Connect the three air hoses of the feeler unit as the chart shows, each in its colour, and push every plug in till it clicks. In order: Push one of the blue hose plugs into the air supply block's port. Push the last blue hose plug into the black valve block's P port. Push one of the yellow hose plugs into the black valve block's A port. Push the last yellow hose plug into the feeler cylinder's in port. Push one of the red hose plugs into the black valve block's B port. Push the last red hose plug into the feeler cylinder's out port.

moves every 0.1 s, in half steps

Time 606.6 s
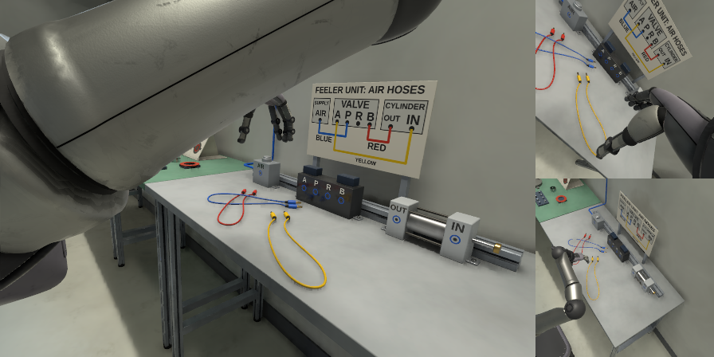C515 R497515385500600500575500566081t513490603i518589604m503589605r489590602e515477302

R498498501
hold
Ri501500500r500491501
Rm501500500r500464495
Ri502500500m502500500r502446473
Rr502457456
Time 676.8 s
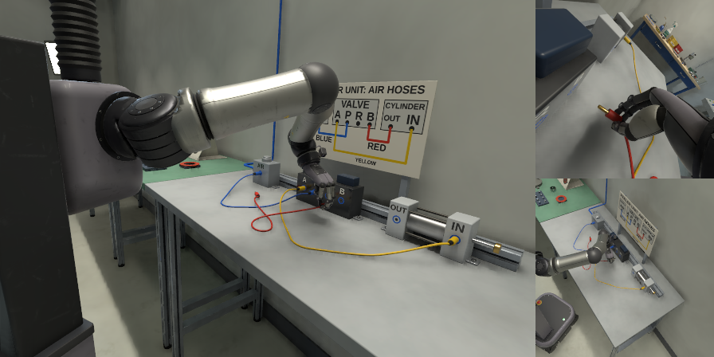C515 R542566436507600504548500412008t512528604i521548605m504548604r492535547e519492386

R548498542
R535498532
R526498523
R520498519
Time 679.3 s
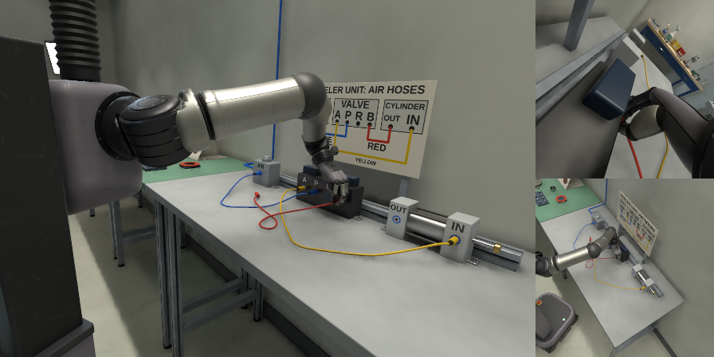C515 R553565445508600505549500413009t509528604i519550606m505550606r492536547e516495397

R487486491t501497500i500503500m501503500
R478470486498498501500t500496500i500504500m501504500
R453450484499492503500t502494500i500506499m501506499r500499504
R428440491497482503500t502496501i500504500m500504500
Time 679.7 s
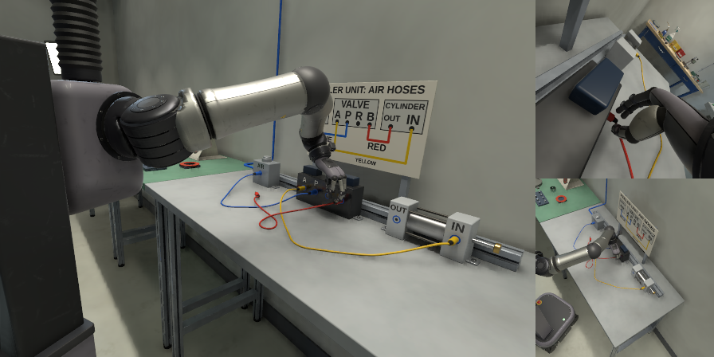C515 R549561443508600505551500414019t510523604i520555605m506555605r492536549e517493394

R399448520497464503500t503498501r500499504e495466480
R381466552499448503500i500501500r500499504
R368486581498434501500r500499504
R362498598498428501500
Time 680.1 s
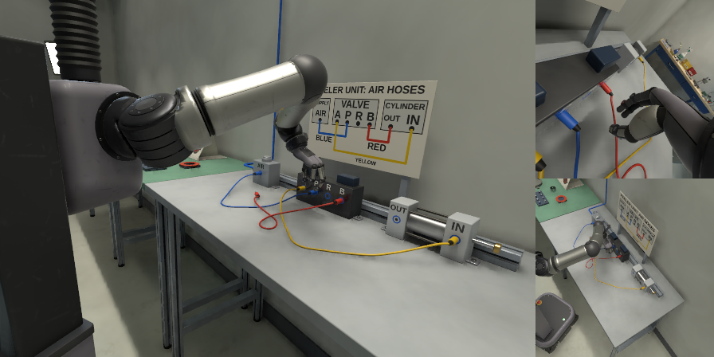C515 R532556451505600506572500430022t512522605i520557605m505556605r492534554e515488393

R361504604500424500500r500499502
R360506606500424500500t500499500m500501500
R360506606500424500500
R361508605500424500500
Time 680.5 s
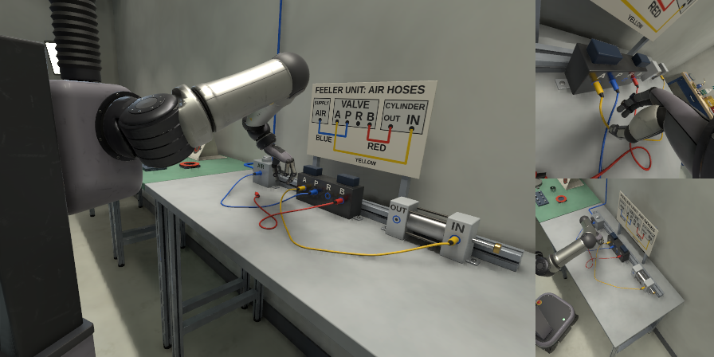C515 R511557467503600507593499464023t512522605i520557605m505557606r492534555e508485404

R371520597500430500500
R389530584501440502500
R417542560501456502500
R449546537501472502500
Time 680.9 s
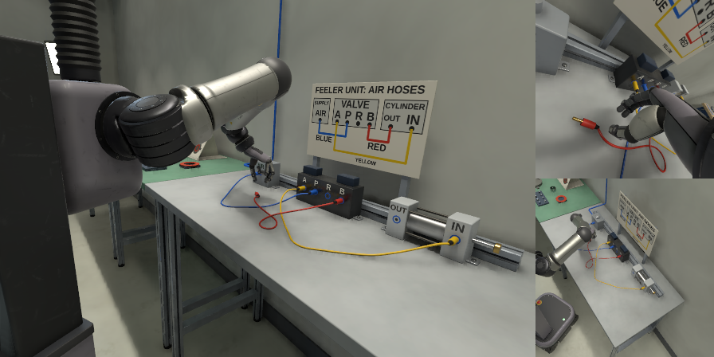C515 R495562480501600507600500494023t512521605i520557605m505557606r492533555e500487415

R473536517
hold
hold
hold
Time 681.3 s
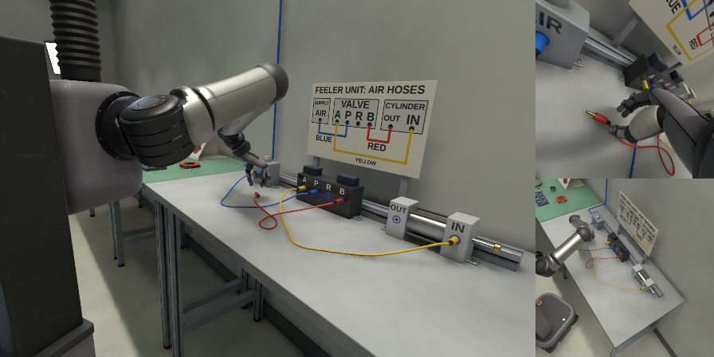C515 R493566482500600507600500498023t512521605i520557605m505557606r492533555e498489417

hold
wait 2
R502514504502496499500
R503528507502492499500
R506542508500490500500
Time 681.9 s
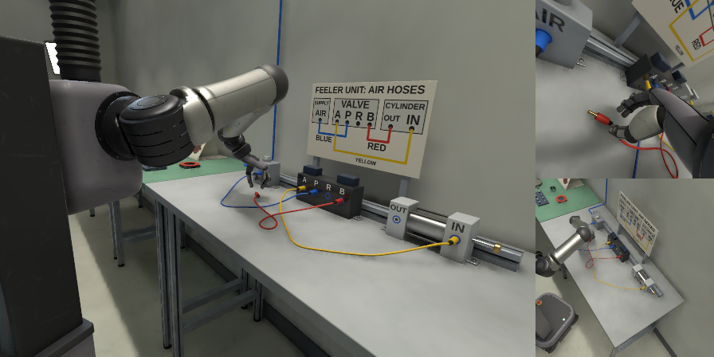C515 R493568482500600508600500500023t512521605i520557605m505557606r492533555e499490418

R505548506499492498500
R502546504499494498500
R498540501
R497528499
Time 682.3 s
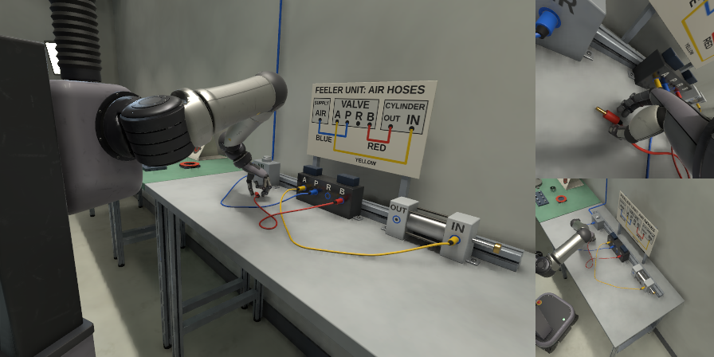C515 R494575483500600507600499503023t512521605i520557605m505557606r492533555e498493420

hold
hold
hold
Rt500505500i500496500m500496500
Rt500506500i500495500m500495500
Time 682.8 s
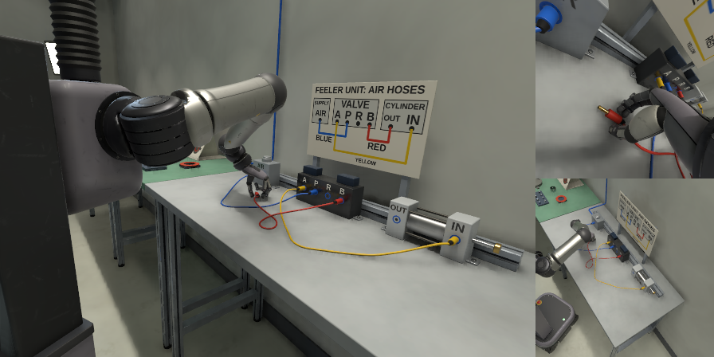C515 R494576483501600507600499504022t512522605i520556605m505557605r492533555e498494420

Ri500495500
Rt500506500i500495500m500495500
Rt500506500i500495500m500495500
Rt500506500i500495500m500495500
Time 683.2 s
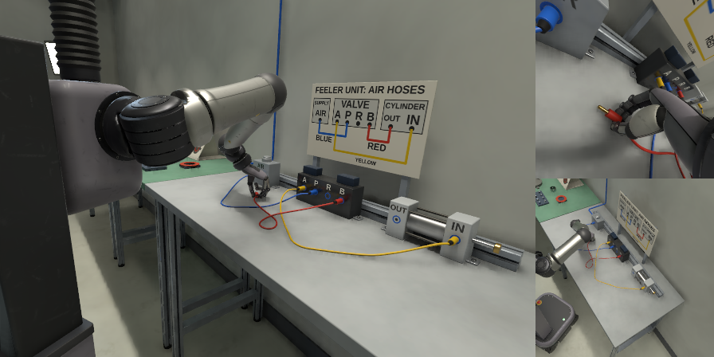C515 R494576483500600507600499504011t512527605i520550606m505551605r492533555e498494420

Rt501505498i500498499m500499499
Rt501512496i499495498m499497498r500500499
Rt502519493i498492497m499494497r500500497
Rt502520492i498491496m499492496
